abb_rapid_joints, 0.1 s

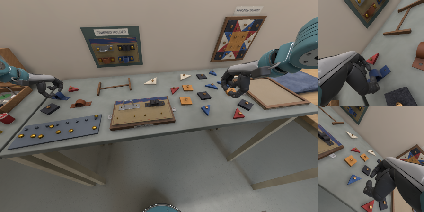R joints 142 78 -107 132 79 -78 55, 473 -309 132, 0 0 -100, 100 0 0, 4, tips 18 33 107, 18 61 108, 6 44 74. L joints 99 44 -75 38 95 -60 -28, 715 446 26, 0 0 -100, -95 30 0, 12, tips 17 -27 106, 18 -64 108, 6 -44 74. Torso joints 177. Base. Head -9 46. Camera 207 -12 380, 69 -11 -72, -15 -99 0
T_ROB_R: MoveAbsJ [142.2,77.9,-107.1,131.7,78.9,-77.6,55.1], vmax, fine, tool0;
T_ROB_R: g_MoveTo 4.4;
T_ROB_R: Set_thumb [17.9,32.8,106.5];
T_ROB_R: Set_index [17.9,60.7,108.2];
T_ROB_R: Set_middle [6.4,43.6,74.5];
T_ROB_L: MoveAbsJ [99.2,44.2,-75.2,38.5,95.2,-60.1,-27.8], vmax, fine, tool0;
T_ROB_L: g_MoveTo 11.6;
T_ROB_L: Set_thumb [17.2,-27.5,106.3];
T_ROB_L: Set_index [17.6,-64.5,107.7];
T_ROB_L: Set_middle [6.2,-43.7,73.5];
Set_torso [176.7];
Set_base [0.0,0.0,0.0];
Set_head [-8.8,45.7];

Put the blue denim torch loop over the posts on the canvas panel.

T_ROB_R: g_MoveTo 4.0;
T_ROB_R: Set_thumb [18.0,32.8,106.5];
T_ROB_R: Set_index [17.8,60.5,108.0];
T_ROB_R: Set_middle [6.3,43.0,74.1];
T_ROB_L: MoveAbsJ [99.2,44.1,-75.1,38.4,95.2,-60.0,-27.9], vmax, fine, tool0;
T_ROB_L: g_MoveTo 0.0;
T_ROB_L: Set_thumb [18.2,-31.5,105.3];
T_ROB_L: Set_index [18.6,-59.5,106.7];
T_ROB_L: Set_middle [6.2,-43.7,70.8];
